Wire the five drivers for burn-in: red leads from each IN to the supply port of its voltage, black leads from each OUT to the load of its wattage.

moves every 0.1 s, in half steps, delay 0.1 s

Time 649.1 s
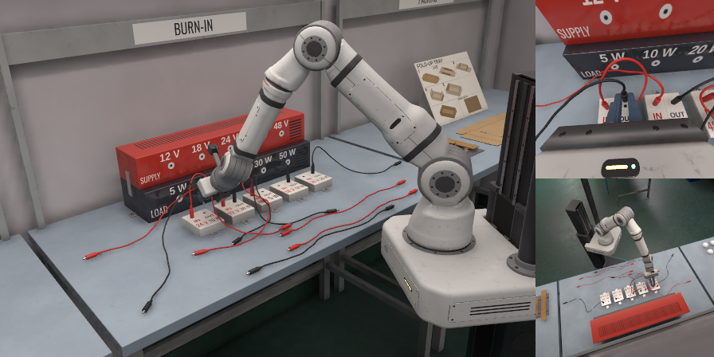C522 R448654591453564560578499563011e526539539

R503508500
hold
R500502500
hold
hold
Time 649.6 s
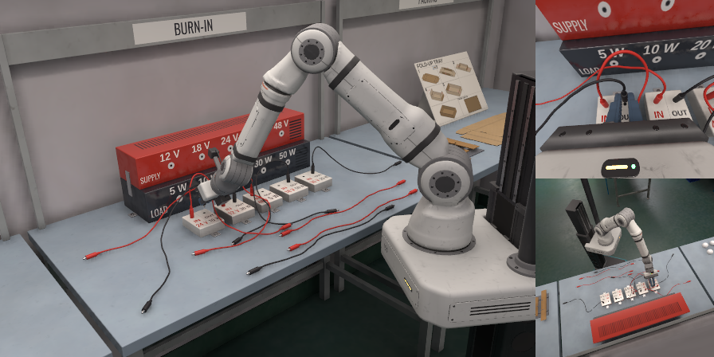C522 R448656591453564560578499563011e525541539

hold
R500508497
R498516496
R499518499
R500512500
R500510500
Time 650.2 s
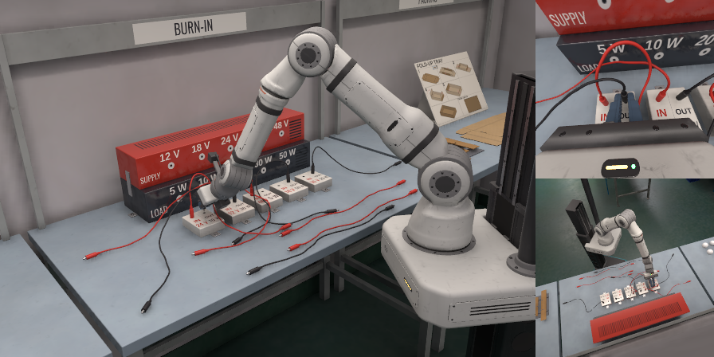C522 R448659590453564560578499563011e523542539

R501510499
R500514500
R501518499
R501520499
R501522499
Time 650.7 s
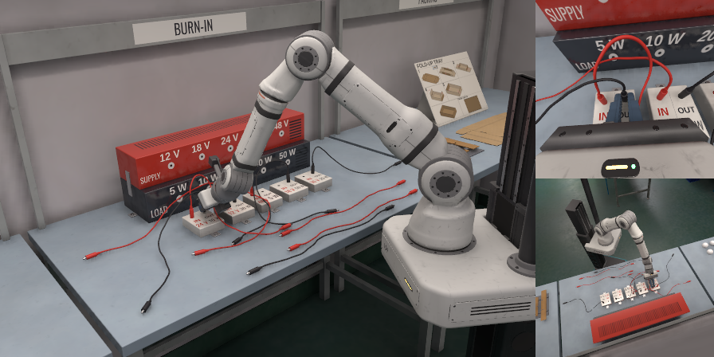C522 R448661590452563561578499563011e521544540

R500522500
R500520500
R501510499
R501506499
R501500499
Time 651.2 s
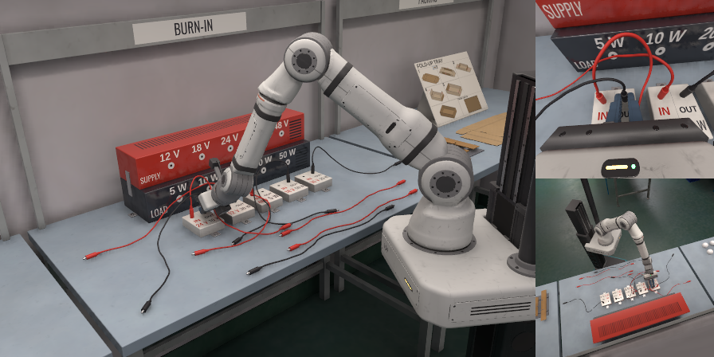C522 R448663590452563561578499563011e521545540

R501496499
hold
hold
R501500499
R501504499500500500512
hold
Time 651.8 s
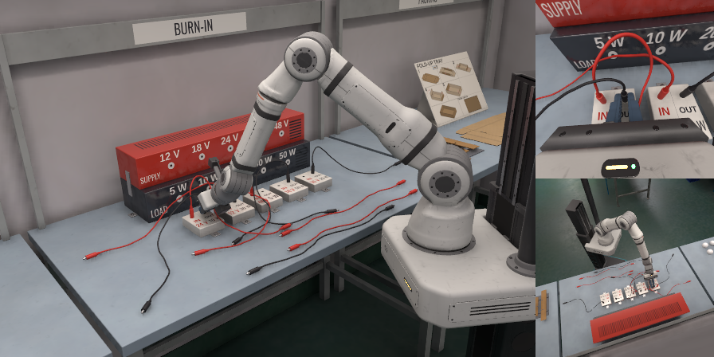C522 R448663590453564560578499563011e521545540

R501500499
R500496500
hold
hold
hold
hold
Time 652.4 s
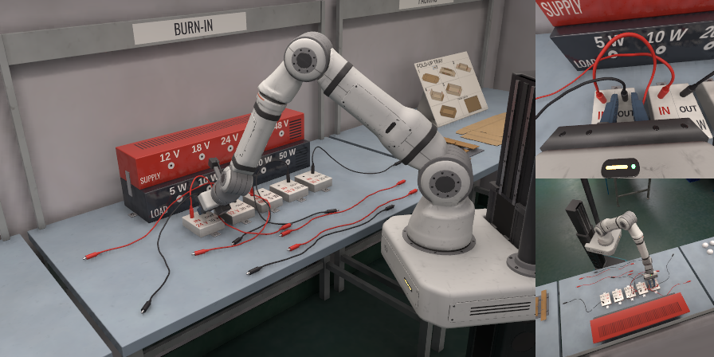C522 R448663590453564560578499563023e521545540

R503496497
R510488490
R522470474
R535452459499500501500
R548434451482504508500
R558422453464510513500
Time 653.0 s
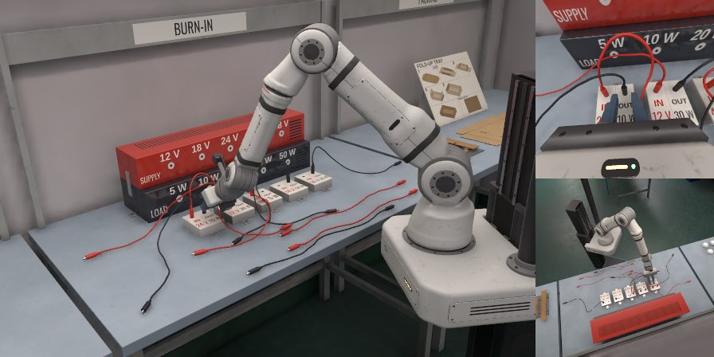C522 R452657585452564560578499563023e526539536

R568424470454518517500
R574436484448524518500
R579462494444528513500
R583486498442530509500
R585504500442532506500
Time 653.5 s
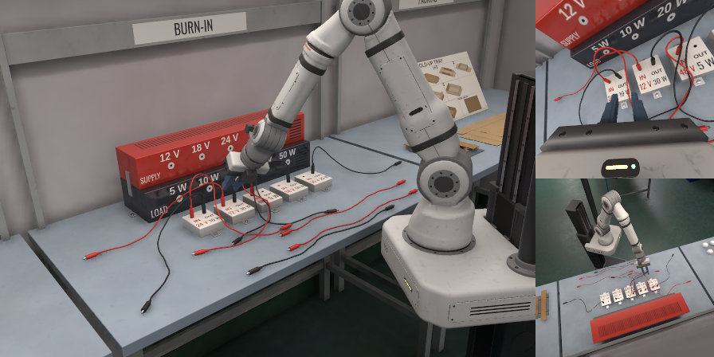C522 R471639577451578538585534541023e552520534

R583510498444534505500
R582514497442536504500
R582518497442538501500
R581518498442540501500
R579514497442540501500
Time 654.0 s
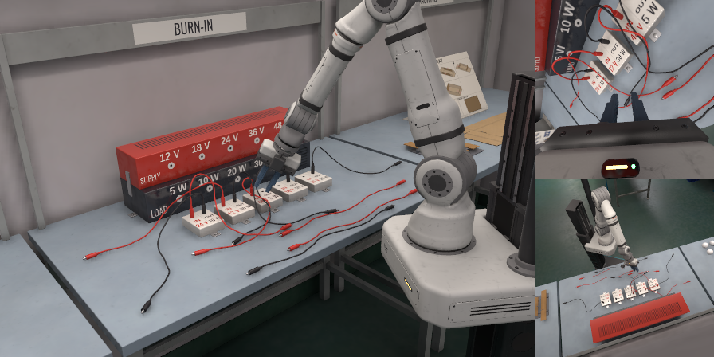C522 R493641576454589509588546488023e566515538

R579510497445540501500
R576512497445542501500
R561530493443540497500
R541552491442532495500
R515566490446524494500
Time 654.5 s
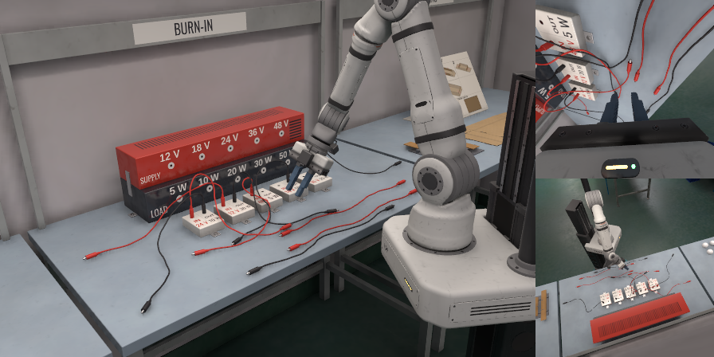C522 R514646575451585480572526435023e571516548

R500564492456516495500
R495544493476508497500
R497520497493502499500
R499508499
R499504499500500500500
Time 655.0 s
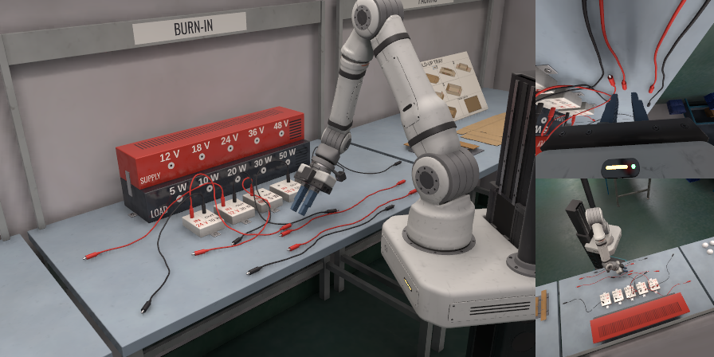C522 R515659573450577460563500422023e563527567

hold
R500500500
hold
hold
R488510492
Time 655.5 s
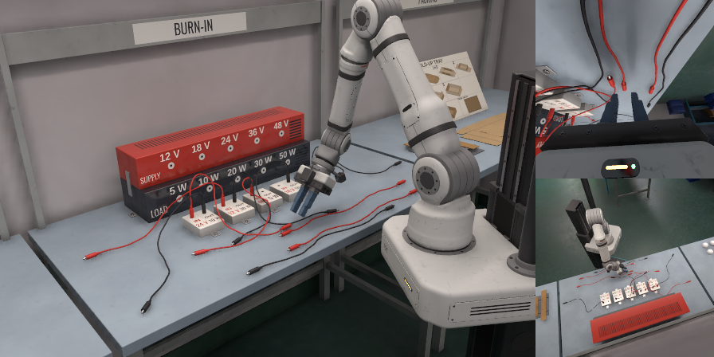C522 R515659573450576460563500422023e563528567

R478520482
R475526480
R475524480
R477522481
R480524484
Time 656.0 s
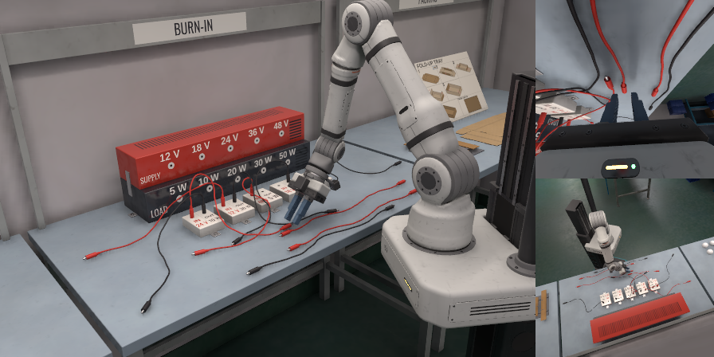C522 R510664569450577460563500422023e557531568

R485524489
R491524495
R496520496
R499514499500498500500
R500506500
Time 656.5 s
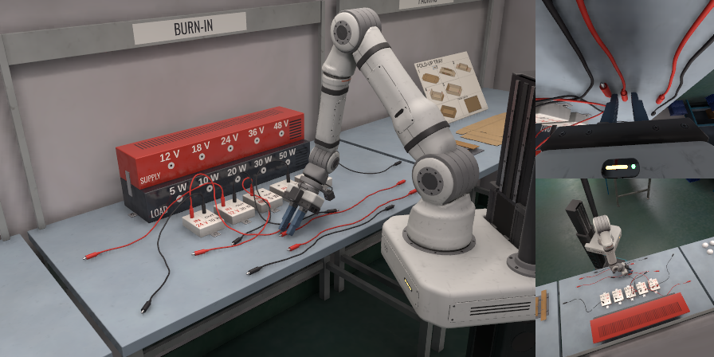C522 R506671566450577460563500422023e551536570

hold
R500504500500500500477
hold
hold
hold
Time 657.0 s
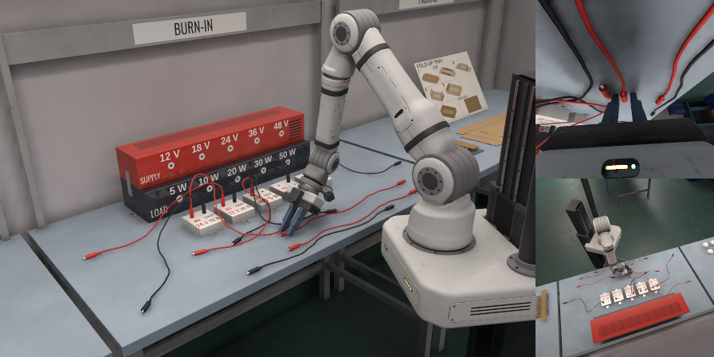C522 R506671566450576459563500423014e551536571

hold
hold
hold
hold
R499498501
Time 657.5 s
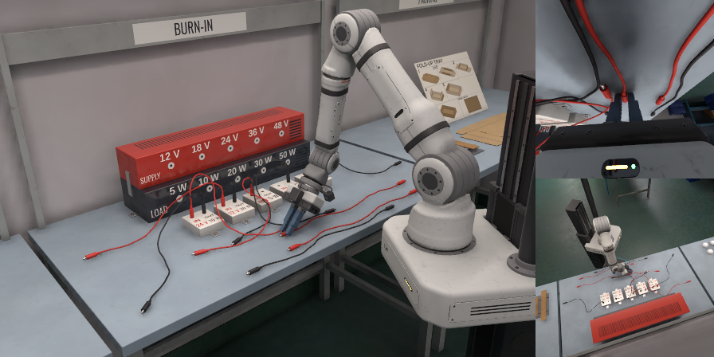C522 R506671566450576459563500423011e551536571

R500488503503500500500
R502462507510494501500
R505434513518488501500
R505418524534478502500
R507414534550468502500
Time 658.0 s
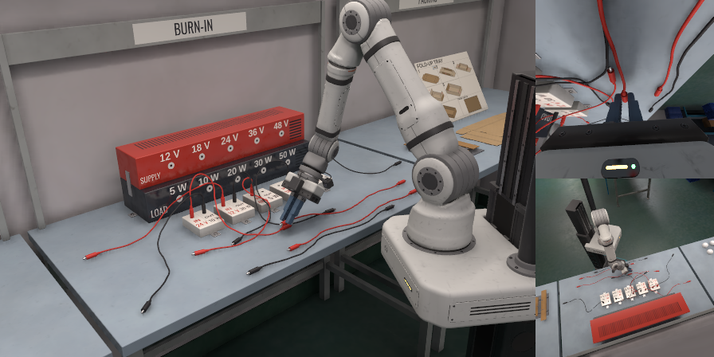C522 R507661568452580464568508427011e556529564

R510424548557466501500
R515438563557468498500
R517456579558470494500
R517470587559470489500
R519478591559470486500
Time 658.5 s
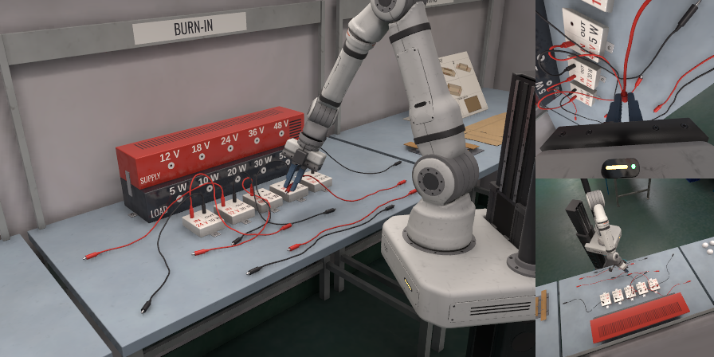C522 R511644585461592497586536465011e570516545

R519482594559470486500
R521486598556468487500
R524490601556468484500
R525490608557466485500
R526490614558464488500
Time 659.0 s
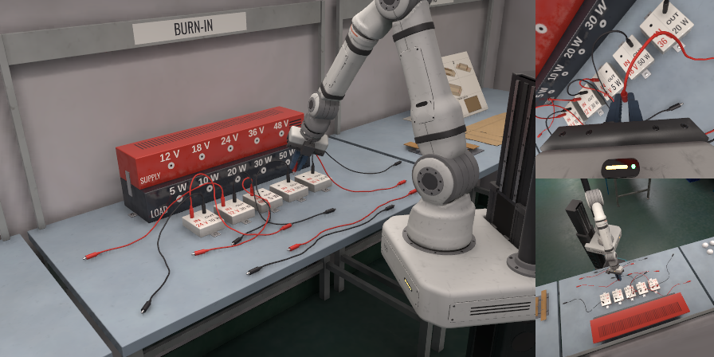C522 R516639611467588535595530512011e572515545

R530492623556464489500
R530496629552464491500
R530508629545468493500
R529526616538472494500
R521560580524474495500
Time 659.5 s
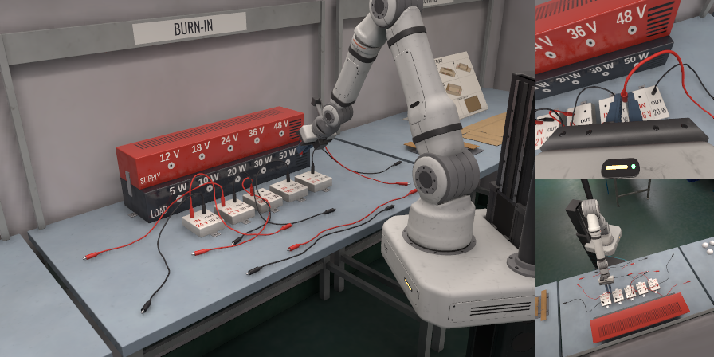C522 R523638644458568560585507552011e572521559

R511586541510478495500
R506578514503488497500
R503552503
R501526499
R501512499
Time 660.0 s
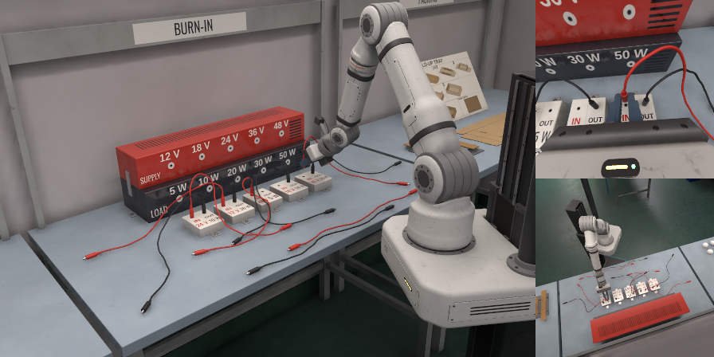C522 R525655653451564559577500563011e569534578

hold
R503504500
hold
hold
R500500500
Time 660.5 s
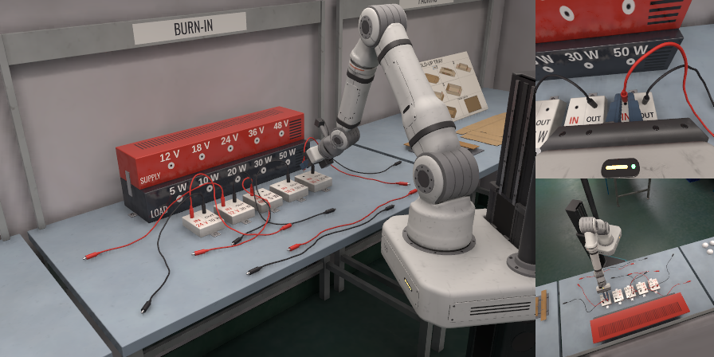C522 R525656653452564559578500563011e569535580

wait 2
R497508500
R497514500
R497514500
R500510500
R500510500
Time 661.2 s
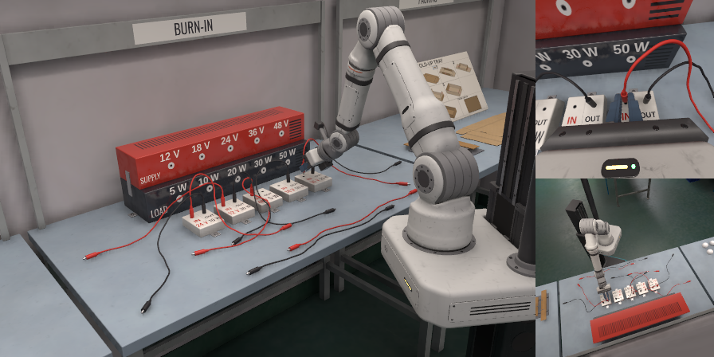C522 R525658653452564559578500563011e568536581

R500512500
R500514500
R500516500
R500518500
R500520500
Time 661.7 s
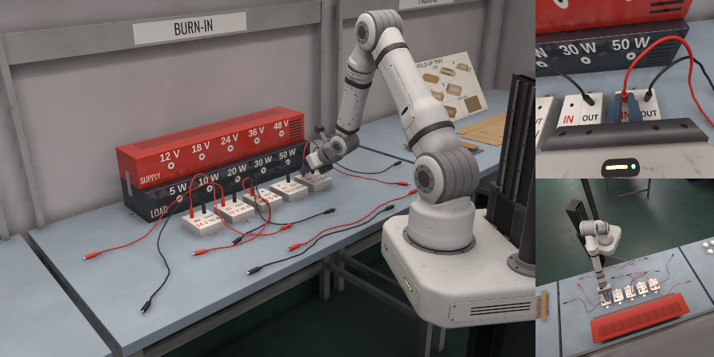C522 R525661653451564560578500563011e567538583

R499522501
hold
R500510500
R500504500
R500500500
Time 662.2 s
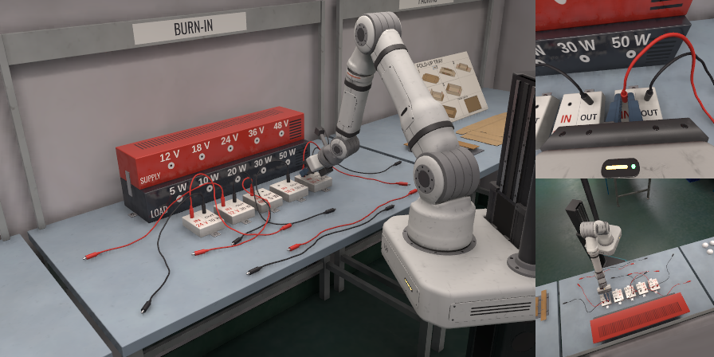C522 R525662653451563560578500563011e567540584

R500496500
R500494500
hold
hold
R500500500
